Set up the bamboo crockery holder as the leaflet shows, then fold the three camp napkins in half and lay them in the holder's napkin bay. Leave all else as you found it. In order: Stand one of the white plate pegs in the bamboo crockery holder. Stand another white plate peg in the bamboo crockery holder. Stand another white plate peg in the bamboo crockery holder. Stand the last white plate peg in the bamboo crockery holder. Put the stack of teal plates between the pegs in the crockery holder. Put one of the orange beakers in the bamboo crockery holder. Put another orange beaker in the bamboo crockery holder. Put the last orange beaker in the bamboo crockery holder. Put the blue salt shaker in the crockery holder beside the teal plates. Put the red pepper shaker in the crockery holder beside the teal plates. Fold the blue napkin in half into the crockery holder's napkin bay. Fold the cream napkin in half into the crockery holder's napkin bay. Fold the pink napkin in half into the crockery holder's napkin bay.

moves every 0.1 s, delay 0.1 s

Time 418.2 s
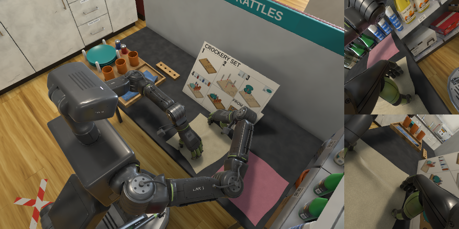C554 R560730396500600500430500572063t515508624i521586626m504585625r487586621l473588609e554689312 L524731361499600501430498571063t515492624i521415625m504415625r487414622l472412609e458691435

L499500499503500502500
L499500500502500502500
hold
hold
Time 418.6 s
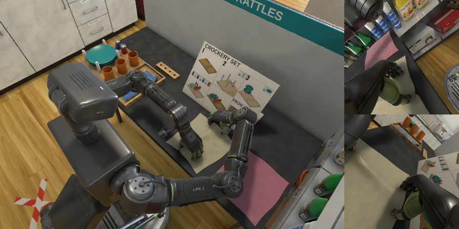C554 R560730396500600500430500572063t515508624i521586626m504585625r487586621l473588609e554689312 L524731361495600504430493571063t515492624i521415625m504415625r487414622l472412609e460689434

hold
hold
L498500500
L498501501
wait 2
L500501499i499500500m499500501
L501501498
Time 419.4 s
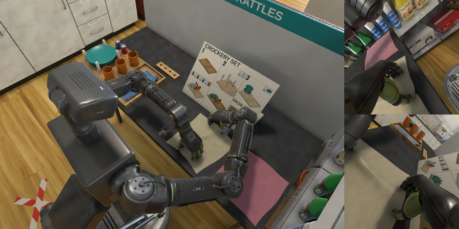C554 R560730396500600500430500572063t515508624i521586626m504585625r487586621l473588609e554689312 L524731361495600504430494571063t515492624i521414625m504414625r487414622l472412609e460689434

L503501497
L505501496i500499500
L506500495
L506500495i500497500m500495501
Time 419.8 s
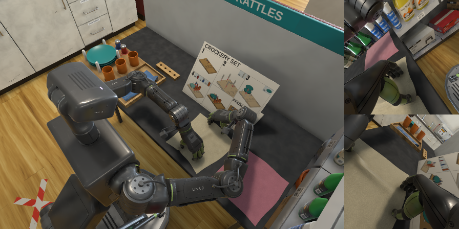C554 R560730396500600500430500572063t515508624i521586626m504585625r487586621l473588609e554689312 L526731360495600504430494571060t515492624i521417625m504418625r487414622l472412609e462689432

L506501494
L505501495m500494501
L504500495i501497500
L504500496i501496500m500493500
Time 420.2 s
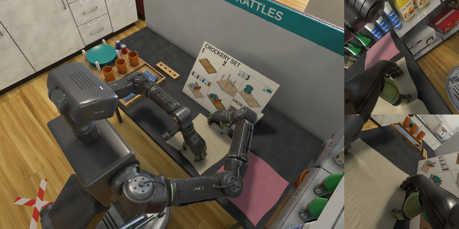C554 R560730396500600500430500572063t515508624i521586626m504585625r487586621l473588609e554689312 L528731358495600504430494571060t515492624i521416625m504418625r487414622l472412609e464689430

Lm500493500
L500501499i500499500m500493500
hold
hold
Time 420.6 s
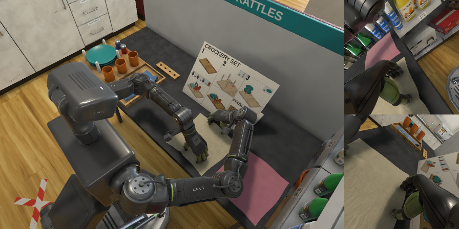C554 R560730396500600500430500572063t515508624i521586626m504585625r487586621l473588609e554689312 L529731357495600504430494571063t515492624i521414625m504413625r487414622l472412609e465689429

hold
Li499499500m500496501
L499500500
L498499500
L498497500m500497501
L497495500500501499500i500501500
L495495502
L493497505499500498500m500503499
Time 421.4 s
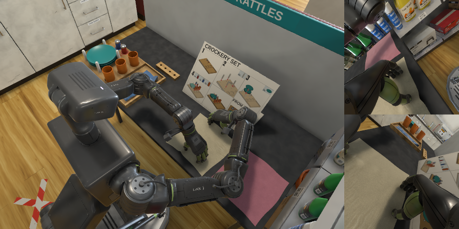C554 R560730396500600500430500572063t515508624i521586626m504585625r487586621l473588609e554689312 L529730357496600504431494572065t515492624i520414625m504411626r487414622l472412609e464689430

L492498506
R498499500500499500500 L491499506498500499500m500503499
L492499506498500499500
L492500505498500498500m500501500
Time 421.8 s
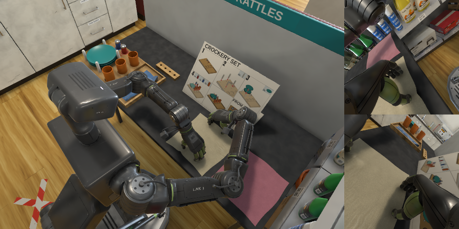C554 R560730396500600500430500571063t515508624i521586626m504585625r487586621l473588609e554689312 L526730359498600502430497572063t515492624i520414625m504414625r487414622l472412609e460690433

R499500500 L494501504
L496503503499500499500
R499501500 L498504501
L499504500499500499500
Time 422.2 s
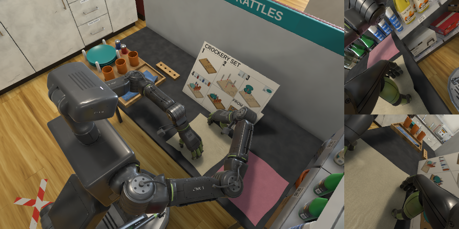C554 R560730396500600500430500571063t515508624i521586626m504585625r487586621l473588609e554690312 L524731361500600500430500572063t515492624i520414625m504414625r487414622l472412609e457692435

L499502500
hold
Li501500500
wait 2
R498500500
R498501500 L498501500m500500501
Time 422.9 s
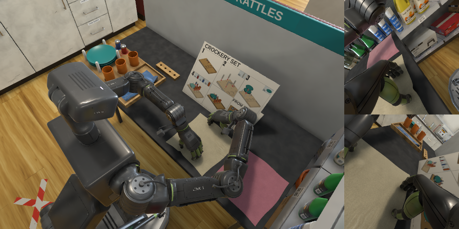C554 R560731396500600500430500571063t515508624i521586626m504585625r487586621l473588609e554690312 L524732361501600500430501572063t515492624i521414625m504414625r487414622l472412609e457692435

R499502500
R499503500 L498502500
hold
hold
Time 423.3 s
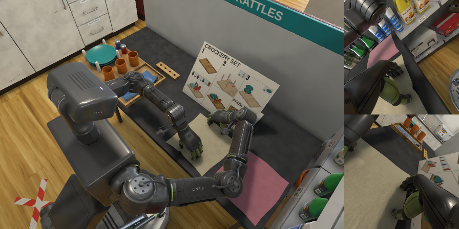C554 R560731396500600501430499571063t515508624i521585626m504585625r487586621l473588609e554690312 L524732361501600500430501572063t515492624i521414625m504414625r487414622l472412609e457693435

Rm500501501
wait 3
R499503499500500501500 L499503501
Rt500501500m500502501
Lm501500500
R499504500
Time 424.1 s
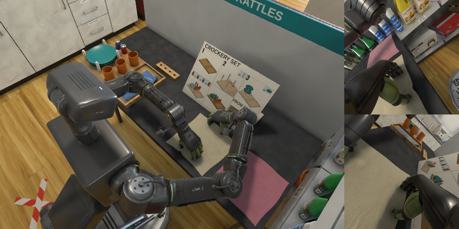C554 R560731396499600501430498571063t515508624i521586626m504585625r487586621l473588609e554690312 L524732361501600500430501572063t515492624i522414625m504414625r487414622l472412609e457693435

L499502500
Li499500500
Lt499500500m500500501
hold
Rt499501501
hold
Rt500506500i500496500m500495500r500495500l500496500 Lt500495500i500505500m500505500r500505500l500506500
Rt500504500 L498503501500500500500
R499503499t500503500i500496500m500495500r500495500l500496500 Li500505500r500505500l500505500
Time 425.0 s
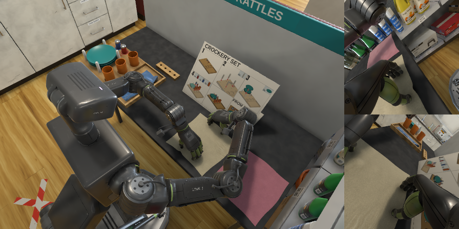C554 R560731396499600501430499571061t515508625i521584626m504584626r487584621l473585610e554690312 L524732361501600499430501572061t515491624i521417625m504415625r487416622l472416609e457693435

Rt500504500i500495500m500495500r500495500l500497500 Lt500495500i500505500m500505500r500505500l500505500
Ri500495500m500495500r500495500l500496500 L499502500t500495500i500505500m500505500r500505500l500506500
Ri500495500m500495500r500495500 Lt500499500i500505500r500505500
Rt500505500i500494500m500495500r500495500l500497500 Li500505500m500505500r500505500l500505500
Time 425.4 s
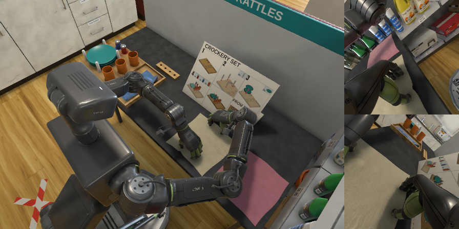C554 R560731396499600501430499571057t515508625i521578626m504582626r487577621l473581610e554690312 L524732361502600499430502572055t515490624i521421625m504418625r487423622l472423609e457693435

Ri500494500m500494500r500495500l500497500 L499503501t500501500i500505500m500505500r500506500l501505500
R499504500i500494500r500495500l500497500 Li500505500m500505500r500506500l501506500
Rt500505500i500494500m500494500r500495500l500497500 L498503501i500505500m500505500r500506500l500505500
Rt500501500i500494500m500499500r500496500l500497500 Li500506500m500505500r500506500l500505500
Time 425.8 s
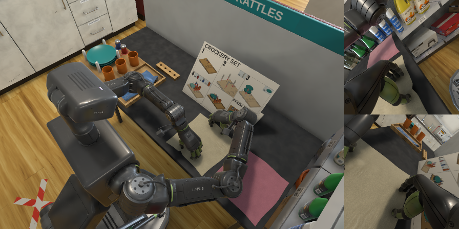C554 R560731396499600501430498571053t515508625i521571626m504580626r487571621l473577610e554690312 L524732361502600499430502572054t515491624i521423626m504421626r488430622l473429609e457693435

Ri500494500r500496500l500496500 Lm500505500r500506500l500505500
Ri500494500r500496500 Li500502500m500505500r500506500l500505500
Ri500494500r500496500l500496500 Lm500505500r500506500l500505500
Ri500493500r500496500l500496500 Lm500506500r500506500l500505500
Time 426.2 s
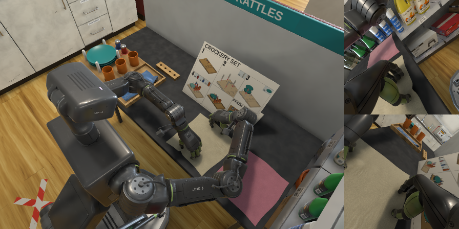C554 R560731397499600501430498571050t515508625i521565626m504580626r487566621l473573610e554690312 L524732361502600499430502572051t515491624i520423626m504428626r488437622l472435609e457693435

Ri500492499r500496500l500496500 Lm500506500r500506500l500505500
R500503498t500509499i500494498m500497499r500499500l500495500 Lm500506500r500506500l500505500
Rt500516499i499491497m500494499l500495500 Lm500506500r500506500l500505500
R500504498t501522498i499488496m500493499r500499500l500496500 Lm500506499r500506499l500505500
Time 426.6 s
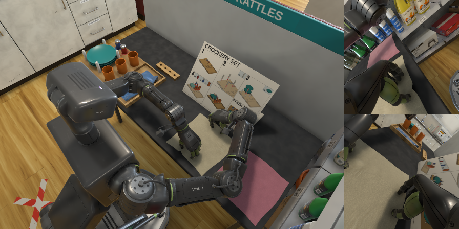C554 R560731397498600502430498571046t515509624i521561626m504579626r487562621l472568610e554690312 L524732361502600499430502572048t515490624i520423626m504433626r487443622l472441609e457693435

R498503500i499491497m500493499r500498500l500496500 Lt500492500i500504499m500502499r500490499l500491500
Rt501519497i500493498m500494499r500496500l500496500 L497503502500500501500t501484499i500507499m500503499r500489500l500490500
Rt501517497i500495499m500495499r500495500l500495500 Lt501478497i500511498m500503498l501492500
Rt501514497i500495500m500495500r500495500l500495500 Lt502477497i500512498m500504499r500498500
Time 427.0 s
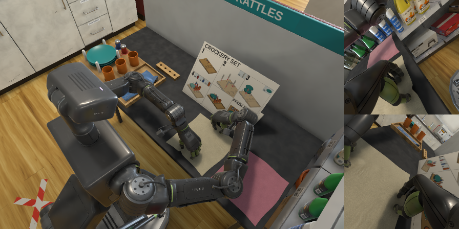C554 R561731396500600501430499571020t515524623i520548622m504570624r487560621l472562610e554690312 L524732361501600499430502572041t515487624i520426625m504437625r487438622l472435609e456693436

Rt501511498i500495500m500495500r500495500l500495500 Lt502480497i500511498m500506499r500502500l500503500
R498501500500500500500t500508498i500495500m500495500r500496500l500495500 Lt501489498i500510499m500506500r500504500l500504500
R499501499t500506499i500495499m500495500r500496500l500496500 L498502501t500493499i500510499m500506500r500505500l500505500
Rt500507499i499494498m500494500r500495500l500496500 Lt500494499i500509499m500505500r500505500l500505500
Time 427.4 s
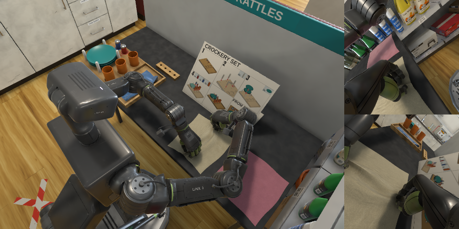C554 R560731397499600501430499571006t516534622i521544623m504565624r487554621l472556610e554690312 L524732361501600498430502572012t516465622i520434625m504444624r487440622l472438609e456693435

Rt501508498i499494497m500494499r500495500l500496500 Lt500495499i500510498m500505499r500505500l500505500
Rt501510497m500493499r500495500l501495500 Lt500495499i500509498m500505499r500505500l500505500
Rr500496500 Lt500495499i500509498r500505500l500505500
Lm500504500
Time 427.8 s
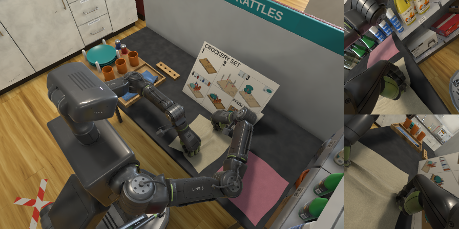C554 R560731396499600501430499571002t515535622i521544623m504560624r487549622l472551610e554690312 L524732361501600498430502572001t516461621i521441624m504449624r487446622l472444609e456693435

Lt501494498i500507498m501504499r500503500l500503500
Rt502509497m500497500 Lt501493498i500507499m501505499r500503500l500503500
hold
Lt501492498m500505499r500502500
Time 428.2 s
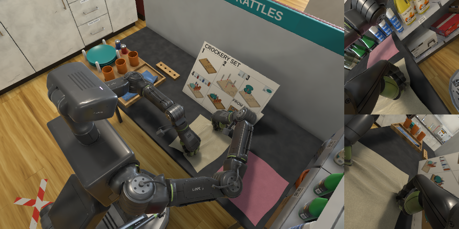C554 R560731396499600501430499571001t515535622i521544623m504559624r487547622l473549610e554690312 L524732361501600499430502572000t515461622i521445624m504450624r487450622l472448610e456693435

Rt502510497 Lt501491497i499506498m500506498r500503500l501502500
Rt500495503i500504502m500502502 Li499507498m500507498l501502500
Rt500501502i500502501m500502501 Lt501490497
Rt500502502m500502501
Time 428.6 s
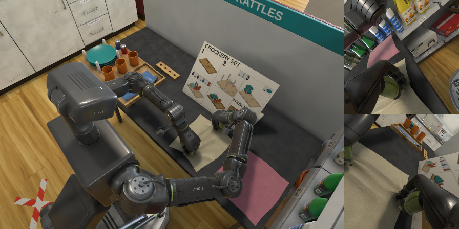C554 R560731396499600501430499571003t515534623i521545624m504558625r487547622l473549610e554690312 L524732361501600499430502572000t515461622i520447624m504451625r487453622l473450610e456693435

Rt500504501 Li500506498m501507498
Rt500505500 Li500507498
Rt500506500 Lt501489496
Rt500506500 Lt501488496
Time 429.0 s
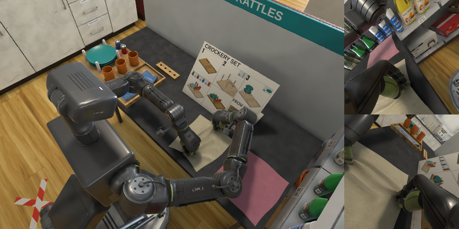C554 R560731396499600501430499571002t515537625i521548625m504560625r487547622l473549610e554690312 L524732361502600499430502572000t516462623i521448625m504452626r487453622l473451609e457693435

Rt500507500
Rt500509499
Li499507497
Rt501511496i500496498m500498499r500502500l500501500 Lt501487496
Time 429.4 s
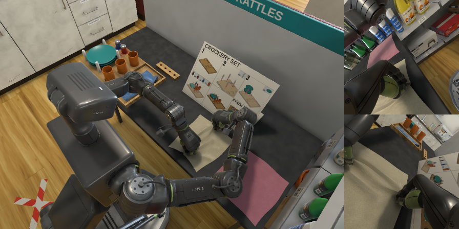C554 R560730396500600501430499571001t515539626i521549625m504560625r487547622l473549610e554690312 L524731361502600499430502572000t516462623i521448625m505452626r487453622l473451609e457693435

Rt501517493i499492497m500496499
R498502501t502522491i499489495m500495498r500501500 L498502501
R497501501i498489496 L498501501
R498499501t503518493 L498500501
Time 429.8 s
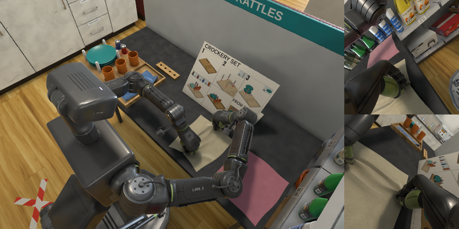C554 R560731396499600500430499571000t514544624i522549625m504557624r487548622l473550610e554690312 L524731361501600499430502572000t516461623i521447625m504451626r487453622l473451609e457693435

R498496500 L498498501i500508497
R499494500 L498496501t501487495
R499492500 L499494500
R499492500 L499492500m500507496
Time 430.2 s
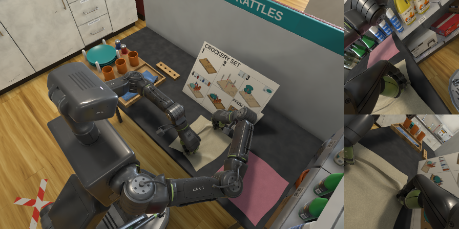C554 R560730396499600500430499571000t513544624i521550626m504557624r487548622l473550610e554690312 L524731361501600499430501572000t516461623i521448625m504451626r487453622l473451609e457692436

R499492500 L499492500
R499492500 L498492500
R499494500 L498494500
L499497500
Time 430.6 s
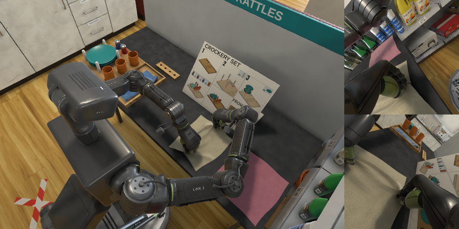C554 R560727396499600501430499571000t513544624i521550626m504557624r487548622l473550610e555689312 L524728361501600499430501572000t516461623i521448625m504452626r487453622l473451609e457691436

hold
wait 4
R498499501
hold
hold
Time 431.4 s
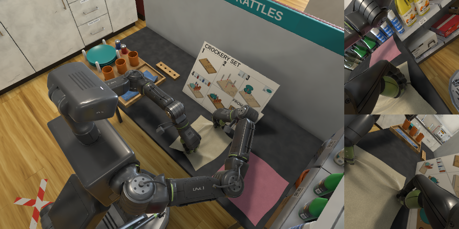C554 R560727396499600501430499571000t513544624i521550626m504557624r487548622l473550610e555688312 L524727361501600499430501572000t516461623i521448625m504452626r487453622l473451609e457691436

hold
R499497500 L499497500
R499495500 L499495500
R499492500 L498493500
R498491500 L498491499
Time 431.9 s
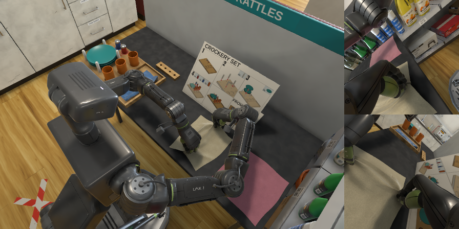C554 R560726396499600501430499571000t513544624i521550626m504557624r487548622l473550610e555688312 L524726361501600499430501572000t516461623i521448625m504452626r487453622l473451609e457690436

R498488500 L499489500
R499487500 L499487500
R499486501 L498487500
R499487501 L498486499
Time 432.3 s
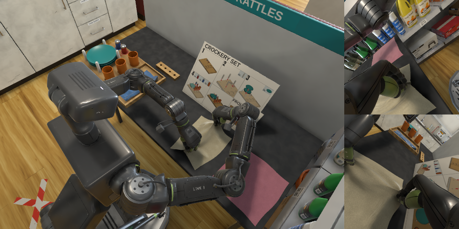C554 R560721396499600501430499571000t513544624i521550626m504557624r487548622l473550610e555686312 L524722361501600499430501572000t516461623i521448625m504452626r487453622l473451609e458687436

R499486500 L499486500
R499486500 L499487500
R499487500 L498487500
R499487500 L498486499
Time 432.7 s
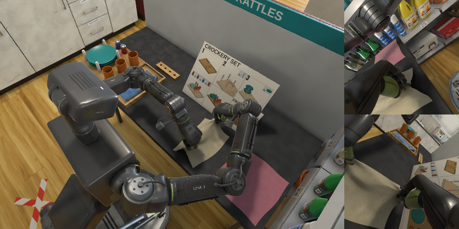C554 R560716396499600501430499571000t513545624i521550626m504557624r487548622l473550610e556684313 L524717361501600499430501572000t516461623i521448625m504452626r487453622l473451609e459684436

R499486500 L499486499
R499486501 L499487500
R499486501 L499487500
R499486501 L499486500
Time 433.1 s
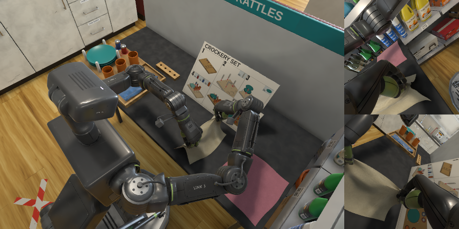C554 R560711396499600501430499571000t513545624i521550626m504557624r487548622l473550610e556682314 L524712361501600499430501572000t516461623i521448625m504452626r487453622l473451609e460682436

R499486500 L498486500
R498487500 L498487500
R499487500 L498487500
R499486500 L499487500
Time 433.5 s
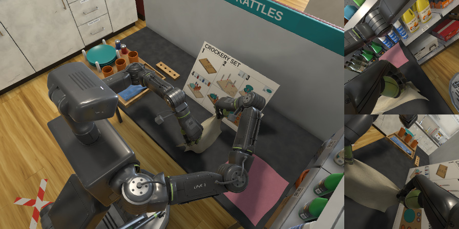C554 R560706396499600501430499571000t513545624i521550626m504557624r487548622l473550610e556679314 L524707361501600499430501572000t516461623i521448625m504452626r487453622l473451609e461679436

R499486500e501490501 L499487500
R499487501 L498487500
R499486500 L498486500
R499486500 L499486499
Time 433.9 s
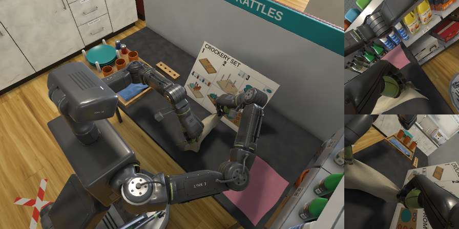C554 R560700396499600501430499571000t513545624i521550626m504557624r487548622l473550610e557676315 L524701361501600499430501572000t516461623i521448625m504452626r487453622l473451609e462676436

R499486500 L499486499
R499487501 L498487500
R499487501 L498487500
R499487501 L498487500
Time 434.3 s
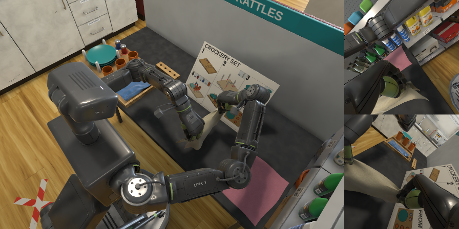C554 R560694397499600501430499571000t513545624i521550626m504557624r487548622l473550610e557672316 L524695361501600499430501572000t516461623i521448625m504452626r487453622l473451609e463672436

R498488500 L499488500
R498490500 L499490500
R499492500 L498492500
R499494500 L498494500
